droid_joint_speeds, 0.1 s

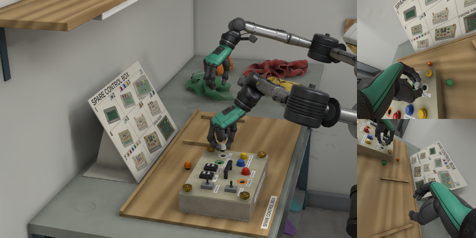R joints 109 39 -78 62 107 -76 -35, 662 -199 184, 0 -1 -100, 54 84 -1, 37, tips 15 21 124, 23 72 125, 6 73 125, -10 40 66, -21 39 60. L joints 130 41 -113 110 71 -84 98, 557 153 113, -1 0 -100, -87 -49 0, 17, tips 15 -30 124, 24 -62 125, 7 -62 125, -10 -43 56, -22 -42 51. Torso joints 169. Base. Camera 162 1782 898, 29 -88 -38, -95 -31 -2

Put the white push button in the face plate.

[-0.01, 0.01, 0.00, 0.00, 0.00, 0.00, -0.01, 0.62, 0.000, 0.000, 0.000, 0.000, 0.000, 0.000, 0.000, 0.000, 0.000, 0.000, 0.000, 0.000, 0.000, 0.000, 0.000, 0.01, -0.05, -0.06, 0.00, 0.00, 0.04, 0.06, 0.98, 0.000, 0.000, 0.000, 0.000, 0.000, 0.000, 0.000, 0.000, 0.000, 0.000, 0.000, 0.000, 0.000, 0.000, 0.000, 0.002, 0.000, 0.000, 0.00]
